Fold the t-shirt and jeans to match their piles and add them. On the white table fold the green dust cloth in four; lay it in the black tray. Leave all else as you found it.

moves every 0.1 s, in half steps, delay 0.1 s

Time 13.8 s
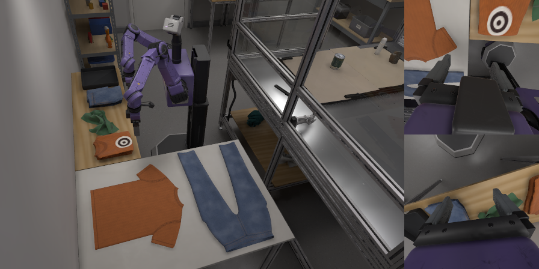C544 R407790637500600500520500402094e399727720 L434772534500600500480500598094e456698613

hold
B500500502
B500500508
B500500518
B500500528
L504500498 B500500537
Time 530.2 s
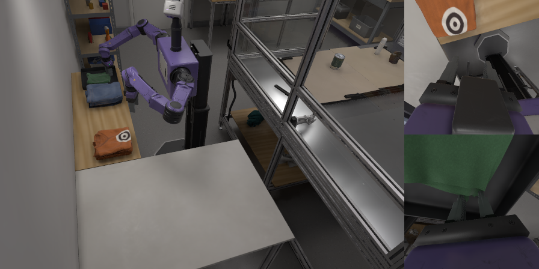C544 R343828740502600504430499572031e413737764 L425770574500600500510500599060e485724516

R497504508
R497504508500500500496
R495504506
R496504505500500500500
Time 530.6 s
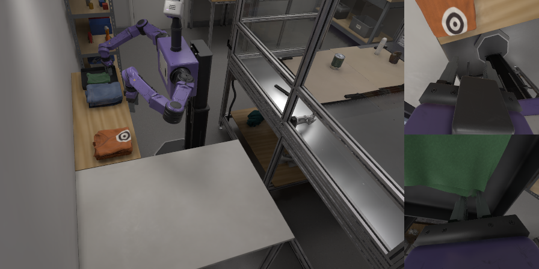C544 R342828741503600504430499572023e412737763 L425770574500600500510500599060e485724516

hold
hold
hold
R508490506
R514476508
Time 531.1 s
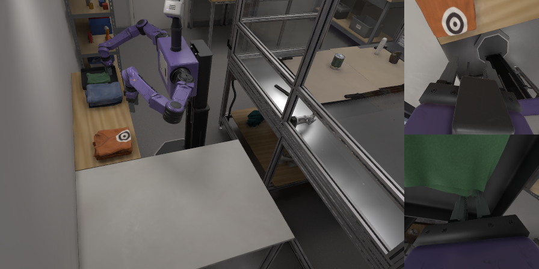C544 R342828741502600504430499572023e412737763 L425770574500600500510500599060e485724516

R517460507
R514452505500500500504
R508448503500494500500
R503450500500486500508
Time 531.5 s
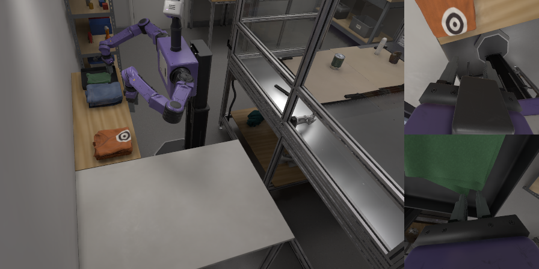C544 R344823743502600504430498572026e416735766 L424770574500600500510500599060e485724516

R496450499498476499500
R491452496497468500507
R485452497497462500500
R480452493497460500507
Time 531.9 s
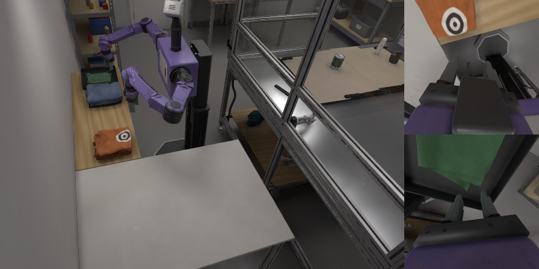C544 R344813743502600504421499561041e419734767 L424770574500600500510500599060e485724516

R476452492497460500500
R471456492496460499507
R469460492496460499500
R469464492497460500507
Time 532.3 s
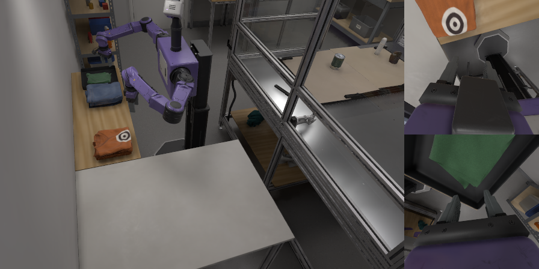C544 R340806741501600502410499543055e417733767 L424770574500600500510500599060e485724516

R469468492497462500500
R469472492497462500506
R466476495497460500500
R462480497499460502506e474502481 Le501500498
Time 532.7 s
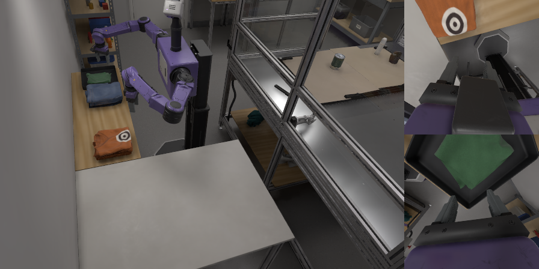C544 R334800740500600500402500519068e413732764 L424770574500600500510500599060e485724516

R459484502499460502500
R458486504500462500506
R454488506500460500500
R454490506502462501500
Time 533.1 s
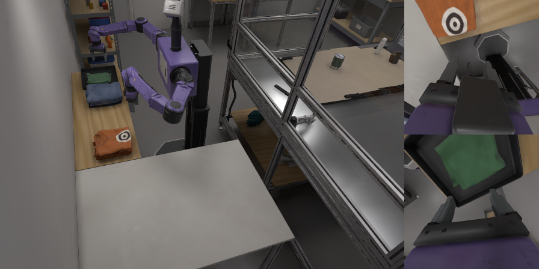C544 R328797740500600500400500498080e409732761 L424770574500600500510500599060e485724516

R465494504502474501500
hold
R494498501500496500500
hold
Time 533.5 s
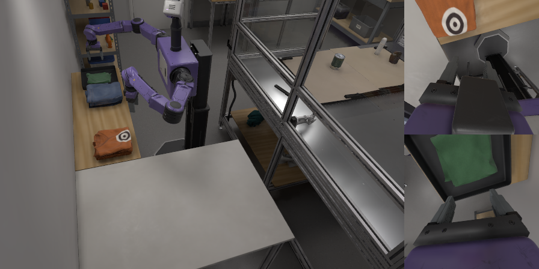C544 R322796741500600500402500481080e404732757 L424770574500600500510500599060e485724516

hold
hold
R513512499499508502495
R526524499500516503490
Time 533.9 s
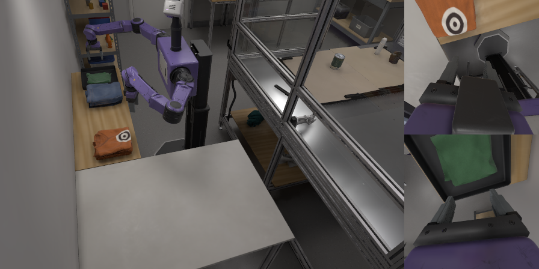C544 R322796741500600500402500480080e404731757 L424770574500600500510500599060e485724516

R536534499500524503500
R536536499500526503496
R533538499500526503500
R531538498500526503495
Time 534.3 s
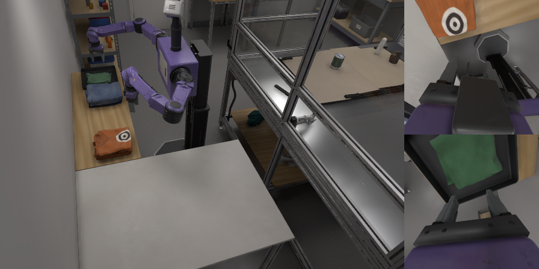C544 R327800741499600500400499492066e408733760 L425770574500600500510500599060e485724516

R530540499500526503500
R528540498500524503495
R526540499499524504500
R524540500499524504496
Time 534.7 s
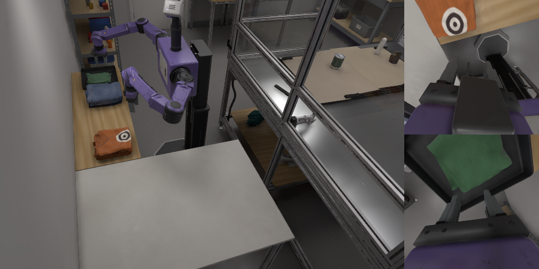C544 R332807740497600501400497507056e412734763 L424770574500600500510500599060e485724516

R522542501498524503500
R520542500499522502500
R519544501500516500500
R519544501
